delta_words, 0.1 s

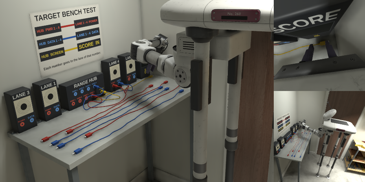R 49 547 1835, -34 90 27, 63 0 78, 40. Base. Camera 1450, -2 35 94, 100 7 0

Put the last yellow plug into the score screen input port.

R right 8 down 7 away 9 tipaway 0
